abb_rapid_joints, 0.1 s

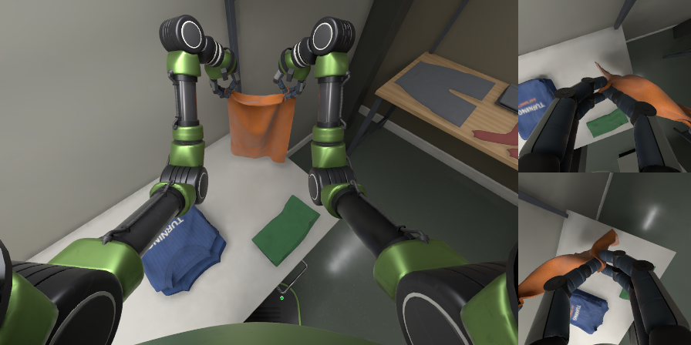R joints -6 45 98 34 -103 133, 702 -98 1262, 29 0 -96, -36 -92 -11, 0, tips 0 -13 144, 12 1 145, -12 0 145. L joints -5 46 97 35 -104 130, 703 106 1263, 29 1 -96, 32 -94 9, 0, tips 0 5 145, 12 -5 147, -12 -4 147. Torso joints 713. Base. Head 0 57. Camera 106 -1 1705, 54 0 -84, 0 -100 0
T_ROB_R: MoveAbsJ [-6.3,45.5,97.7,33.7,-102.6,132.7], vmax, fine, tool0;
T_ROB_R: g_MoveTo 0.0;
T_ROB_R: Set_thumb [0.0,-12.9,143.9];
T_ROB_R: Set_index [11.5,1.1,145.0];
T_ROB_R: Set_middle [-11.5,0.1,145.4];
T_ROB_L: MoveAbsJ [-5.3,45.8,97.4,35.1,-104.1,130.0], vmax, fine, tool0;
T_ROB_L: g_MoveTo 0.0;
T_ROB_L: Set_thumb [0.0,4.9,145.2];
T_ROB_L: Set_index [11.5,-4.9,147.0];
T_ROB_L: Set_middle [-11.5,-3.6,146.8];
Set_torso [712.9];
Set_base [0.0,0.0,0.0];
Set_head [0.0,57.3];

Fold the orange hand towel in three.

T_ROB_R: MoveAbsJ [-6.2,45.5,98.0,33.8,-102.6,132.6], vmax, fine, tool0;
T_ROB_R: Set_thumb [0.0,13.5,128.7];
T_ROB_R: Set_index [11.5,-17.5,134.0];
T_ROB_R: Set_middle [-11.5,-20.0,133.2];
T_ROB_L: MoveAbsJ [-5.2,46.0,97.3,35.3,-104.1,130.3], vmax, fine, tool0;
T_ROB_L: Set_thumb [0.0,-23.5,126.6];
T_ROB_L: Set_index [11.5,19.1,133.6];
T_ROB_L: Set_middle [-11.5,19.5,133.6];
